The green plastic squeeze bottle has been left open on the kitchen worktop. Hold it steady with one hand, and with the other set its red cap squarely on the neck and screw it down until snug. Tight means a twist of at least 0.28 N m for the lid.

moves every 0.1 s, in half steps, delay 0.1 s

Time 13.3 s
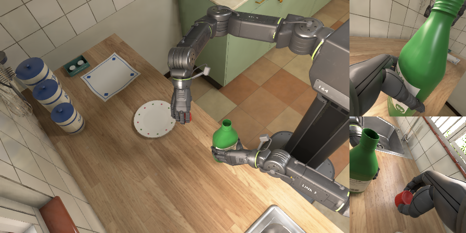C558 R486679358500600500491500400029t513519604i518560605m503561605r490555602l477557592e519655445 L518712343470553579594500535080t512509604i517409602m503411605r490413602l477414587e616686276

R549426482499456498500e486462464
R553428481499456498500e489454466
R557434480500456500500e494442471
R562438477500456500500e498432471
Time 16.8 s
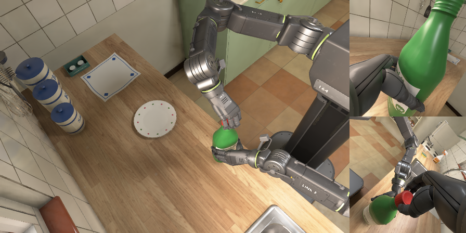C558 R518668345500600500569500427029t513519604i518560605m503561605r490555602l477557592e516636431 L518712343470553579594501535080t512508604i518409602m503412606r489414603l477414587e616686276

R504512501
R502512501
R502512501
R502512499
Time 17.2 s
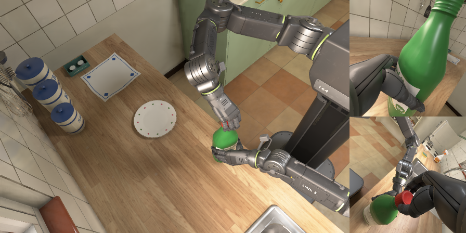C558 R518670345500600500569500427029t513519604i518560605m503561605r490555602l477557592e516637431 L518712343470553579594501535080t512508604i518409602m503412606r489414603l477414587e616686276

R504512499
R504514499i499489498m502492498
R504512501
R504512501
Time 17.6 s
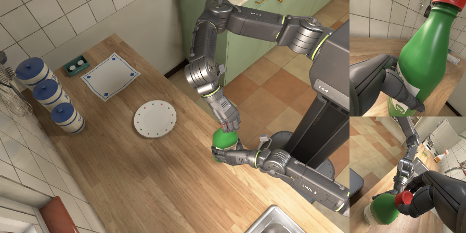C558 R518673345500600500569500427029t513519604i518560605m503561605r490555602l477557592e516638431 L518712343470553579594501535080t512509604i518409602m503412606r489414603l477414587e616686276

R504514501
R502498499 L502498499500500500500
R502496499t501519495m500494498
hold
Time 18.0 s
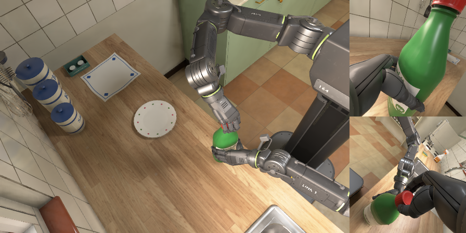C558 R518673345500600500569500427029t513519604i517559605m504560605r490555602l477557592e516639431 L518712343470553579594501535080t512508604i517409602m503412606r489414603l477414587e616686276

hold
hold
hold
R504500501500542500500t502522494i499488497m500492498 Lt500481504i500508503r501508501
R504500499501584502500t503531489i499483495m500490497 Lt501471503i499513503m500513501r501509502
